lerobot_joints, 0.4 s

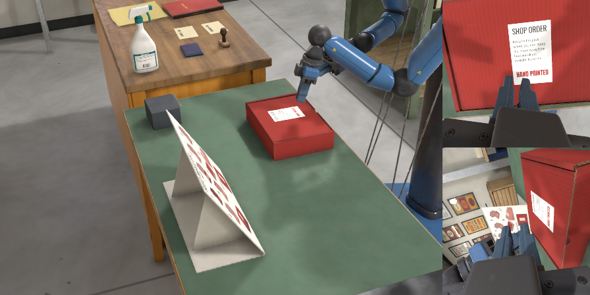R joints -26 -46 140 -52 -32 148, 370 -181 173, 96 0 -27, -27 5 -96, 13. L joints -42 22 103 -9 -111 10, 476 -101 142, 27 -5 -96, -46 -88 -8, 12. Torso joints 664. Base. Camera 1460 1325 1094, -35 -75 -55, -89 46 -6
{"right_j1.pos": -25.6, "right_j2.pos": -46.1, "right_j3.pos": 139.8, "right_j4.pos": -52.0, "right_j5.pos": -32.1, "right_j6.pos": 147.8, "right_grip.pos": 14, "left_j1.pos": -42.2, "left_j2.pos": 22.2, "left_j3.pos": 102.5, "left_j4.pos": -8.7, "left_j5.pos": -110.6, "left_j6.pos": 10.0, "left_grip.pos": 12, "t1.pos": 664.1, "forward.pos": 0.0, "left.pos": 0.0, "turn_left.pos": 0.0}

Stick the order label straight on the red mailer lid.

{"right_j1.pos": -16.3, "right_j2.pos": -49.7, "right_j3.pos": 143.4, "right_j4.pos": -40.3, "right_j5.pos": -25.1, "right_j6.pos": 135.1, "right_grip.pos": 70, "left_j1.pos": -42.0, "left_j2.pos": 19.3, "left_j3.pos": 111.1, "left_j4.pos": -11.8, "left_j5.pos": -111.5, "left_j6.pos": 7.5, "left_grip.pos": 78, "t1.pos": 664.1, "forward.pos": 0.0, "left.pos": -0.1, "turn_left.pos": 0.0}
